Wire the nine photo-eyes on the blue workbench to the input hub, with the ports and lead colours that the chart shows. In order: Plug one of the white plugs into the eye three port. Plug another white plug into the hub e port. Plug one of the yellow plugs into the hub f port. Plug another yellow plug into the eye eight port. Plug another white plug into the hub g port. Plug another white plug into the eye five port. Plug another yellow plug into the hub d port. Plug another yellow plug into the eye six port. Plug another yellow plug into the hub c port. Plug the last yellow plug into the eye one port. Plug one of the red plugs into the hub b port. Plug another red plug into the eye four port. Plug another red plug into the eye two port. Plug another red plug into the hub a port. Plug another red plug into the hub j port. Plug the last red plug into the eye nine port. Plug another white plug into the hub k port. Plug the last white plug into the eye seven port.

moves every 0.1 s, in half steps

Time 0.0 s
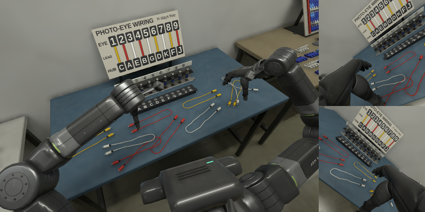C548 R573631385500600500452500588096t515488623i521606624m504606625r487607622l472604602e630631323 L463626353500600500548500412096t515512623i521394624m504394625r487393622l472396602e415599283

R498498498 L498498498
R498500498 L498500498
Re500506504 Le500494500
Re499508506 Le500486498
Re497508508 Le500480496
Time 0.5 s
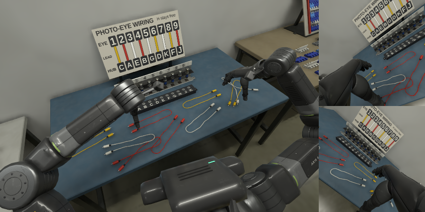C548 R573631385500600500452500588096t515488623i521606624m504606625r487607622l472604602e630631324 L463626353500600500548500412096t515512623i521394624m504394625r487393622l472396602e414598283

R498498496e495512507 Le498484496
Re495508506 L498496498e500484498
L498498498
hold
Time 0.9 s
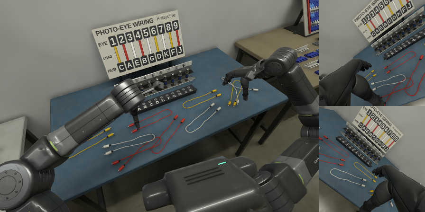C548 R573631385500600500452500588096t515488623i521606624m504606625r487607622l472604602e630633325 L463626353500600500548500412096t515512623i521394624m504394625r487393622l472396602e414595282

hold
hold
hold
hold
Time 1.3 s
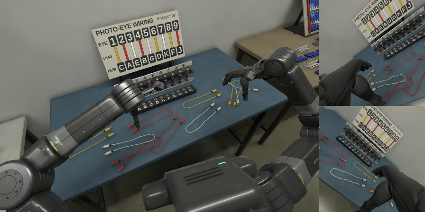C548 R573631385500600500452500588096t515488623i521606624m504606625r487607622l472604602e630633325 L463626353500600500548500412096t515512623i521394624m504394625r487393622l472396602e414595282

B501498502
B505488510
R500498500 B511475521
B517463530
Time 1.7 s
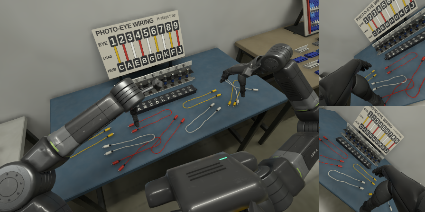C548 R571630392500600500448500586096t515488623i521606624m504606625r487607622l472604602e630633332 L462626354500600500552500414096t515512623i521394624m504394625r487393622l472396602e417595283

B519460533
B518462531
B513472523
B506487510
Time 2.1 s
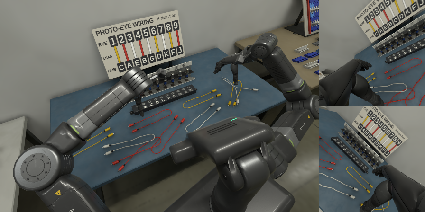C548 R570633411500600499442501581096t515488623i521606624m504606625r487607622l472604602e632633355 L464627366499600499558499419096t515512623i521394624m504394625r487393622l472396602e423595288

hold
hold
hold
hold
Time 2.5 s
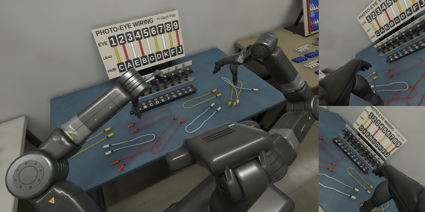C548 R569631408500600500442500581096t515488623i521606624m504606625r487607622l472604602e632632355 L463626363500600500558500419096t515512623i521394624m504394625r487393622l472396602e423595288

hold
L502500502
hold
hold
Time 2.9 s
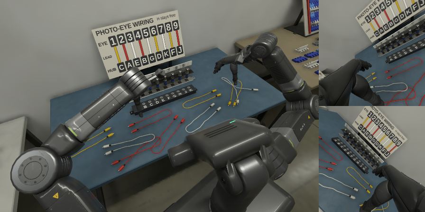C548 R570631410500600500442500581096t515488623i521606624m504606625r487607622l472604602e632633356 L463626364500600499558500419096t515512623i521394624m504394625r487393622l472396602e423595288

hold
hold
hold
R498498498
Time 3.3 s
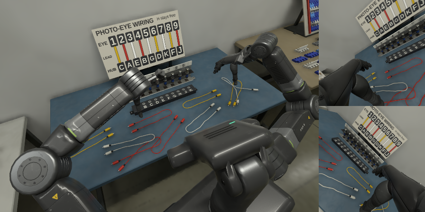C548 R570631409500600500442500581096t515488623i521606624m504606625r487607622l472604602e632633356 L464626364500600499558500419096t515512623i521394624m504394625r487393622l472396602e423595288

R492500497500502502500
R484506496498504504500e495510506
R476510495497506506500e493512507
R466514494495506507500e491514509
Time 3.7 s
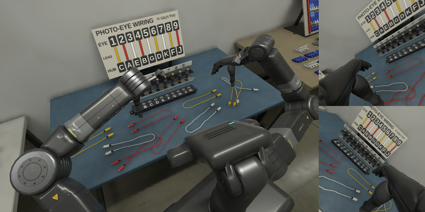C548 R566633409497600498444500583096t515488623i521606624m504606625r487607622l472604602e632634356 L463626364500600500558500419096t515512623i521394624m504394625r487393622l472396602e423595288

R459516493495508507500e488514513
R449518490495508509500e484516516
R441518487495508511500e480514520
R435514485495508511500e480510520
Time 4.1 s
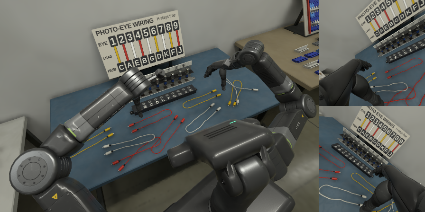C548 R556637407490599495449500586096t515488623i521606624m504606625r487607622l472604602e629636359 L463626364500600500558500419096t515512623i521394624m504394625r487393622l472396602e423595288

R430518480493508511500e473510525
R424516477495508511500e475504523
R425512473495506511500e473496523
R425510469497504510500e473494523
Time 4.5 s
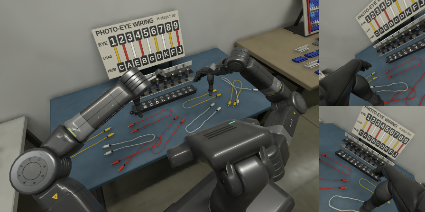C548 R541641403483598491453500588096t515488623i521606624m504606625r487607622l472604602e623637364 L463626364500600499558500419096t515512623i521394624m504394625r487393622l472396602e423595288

R427508467497504510500e475490521
R433506466497504508500e478486520
R439502467497504508500e480486518
R447502468499504506500e480484516
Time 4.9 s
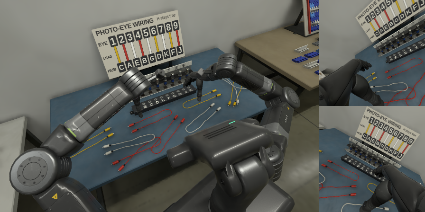C548 R528642397478597490456499590096t515488623i521606624m504606625r487607622l472604602e618635369 L463626364500600499558500419096t515512623i521394624m504394625r487393622l472396602e423595288

R455502471e482484514
R465502474500502504500e485486510
R474502479e491488507
R481500486e496488504
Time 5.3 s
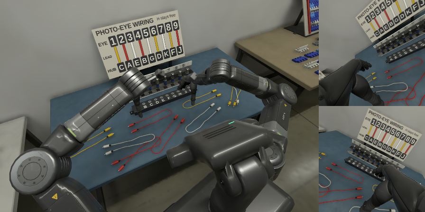C548 R522643393476596490457499590096t515488623i521606624m504606625r487607622l472604602e615632371 L463626364500600499558500419096t515512623i521394624m504394625r487393622l472396602e423595288

R489498491e500494502
hold
hold
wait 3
R500496496
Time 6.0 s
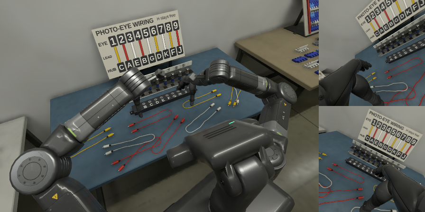C548 R520643393475596490457498590096t515488623i521606624m504606625r487607622l472604602e614632372 L463626364500600499558500419096t515512623i521394624m504394625r487393622l472396602e423595288

R501494494
R499494494
hold
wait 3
Ri499500500m500490500r500497501
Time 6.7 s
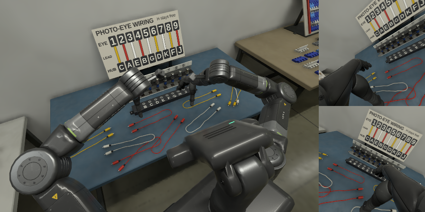C548 R520643392475596490457498590096t515488623i521606624m504606625r487607622l472604602e614631372 L463626364500600499558500419096t515512623i521394624m504394625r487393622l472396602e423595288

Ri497500500m500466493r500476499l501488505
Ri495500500m501445471r501442481l505457504
Ri495500500m502451457r502440455l507437481
Rm502473461r502461451l505449456
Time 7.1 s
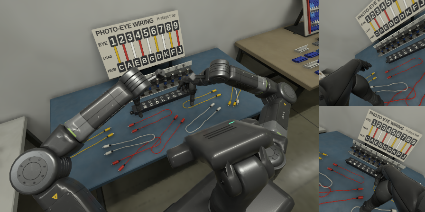C548 R520643392475596490457498590079t515488623i517605624m505560608r488563614l475575609e614631372 L463626364500600499558500419096t515512623i521394624m504394625r487393622l472396602e423595288

Rm501492479r501488467l503477458
Rm501498493r501499488l501498477
Rm500499495r501500497l500502493
Rr501500498l500501496
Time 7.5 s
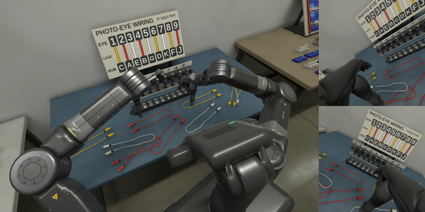C548 R520643392475596490457498590072t515488623i515605624m506544578r490539571l479538564e614631372 L463626364500600499558500419096t515512623i521394624m504394625r487393622l472396602e423595288

Rr500501496l500500496
R496498496t500503501i500491502 L497500494
R483504490500502502500t500509502i500486502 L484504482502502498500
R462512484t500511501i500484497r500500499 L464512466505506494500
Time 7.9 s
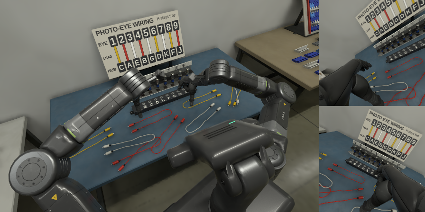C548 R519643392475596490457498590065t515491624i515597625m506543575r490540567l479539559e613632372 L463627363500600500558500418096t515512623i521394624m504394625r487393622l472396602e422596287

R429526472498502504500t500512501i500488493 L434524440507512489500
R402536463498504504500t500509498i500489486 L411538417510518485500
R384544457497504506500t500509493i501489486 L397544402510520481500e404576354
R380544454497504506500t500511485i501490490 L393546397510520479500e420580338
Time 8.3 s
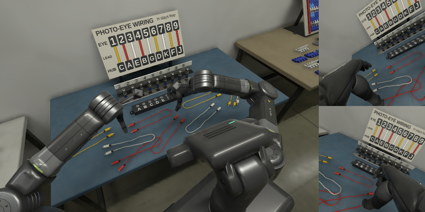C548 R505649387473596489459499591044t515504624i515581615m506543575r490540566l479539559e598635380 L450633352507600505550500414096t515512623i521394624m504394625r487393622l472396602e405607267

R382546454497504508500t500511484i501490495 L395544397510520479500e445580329
R382546454497506508500t501510488i501491499 L395544397508520481500e468578325
R380548454497506508500t501511495i501495500 L393546397508522481500e492568328
R380544456497504508500t501510498i500496500 L393546399508522479500
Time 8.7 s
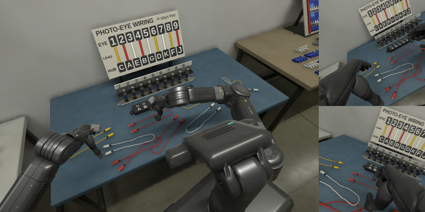C548 R478659377467594488462499593022t516519607i517568608m506543575r490540566l479539559e574641384 L427643330524597509536500407096t515512623i521394624m504394625r487393622l472396602e397622233

R382548456497504506500t500502499i500498499m500500499 L391550399506520479500
R382548456497504508500t500505498i501491496m500500497r500500498l500501499e385526483 L393548401506520479500
R384546457499506508500t500499500i500499500m500501500r499500500l500501500e390522475 L398544406504520480500
R384546458499506508500t501503500i500501501m500500501r500500501e393524466 L407540415504518482500
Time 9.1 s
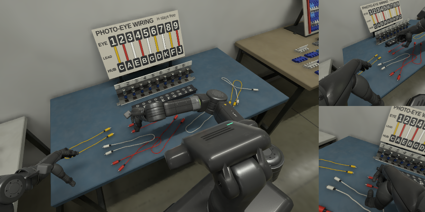C548 R454669369463592487465500594013t517525605i518563606m506543573r490540565l478539559e551646382 L406653311540591509522500402096t515512623i521394624m504394625r487393622l472396602e402630208

R384546457497506508500i500501501r500500501e394526458 L431530436503514488500
R384548457497504508500t501508498i502492497m500500498r500500497l501500498e399526452 L457520457503510492500
R394548462497504508500t500501500i500499500m500501500r500500499l501500500e409524449 L482508480500506496500
R407550467497504508500i499503501m500500501e424524447
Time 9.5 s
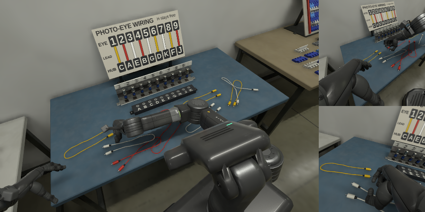C548 R430679360459590486468500595007t518530605i519560606m506544573r490540564l479540558e531651373 L395657301547588508515501401096t515512623i521394624m504394625r487393622l472396602e404631203

R436552477499504508500r500500502e448526458
R463554486499504506500t500499501r500500501
R486544496
R498530502
